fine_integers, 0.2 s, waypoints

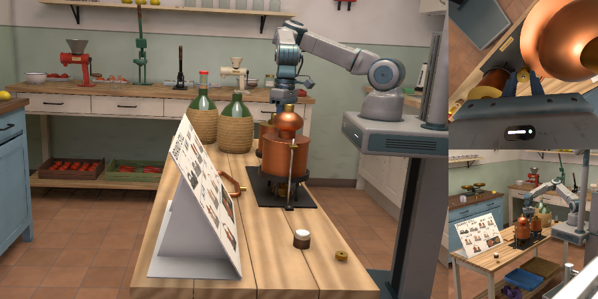R 435 209 969, 0 0 -100, 51 86 0, 25. Base. Camera 543 1585 1231, 5 -97 -25, -100 -7 5
43451,20871,96938,8333,30284,3,2501,0,0,0

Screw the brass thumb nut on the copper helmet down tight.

43462,20865,96947,15412,27369,-1,42,2,0,-2
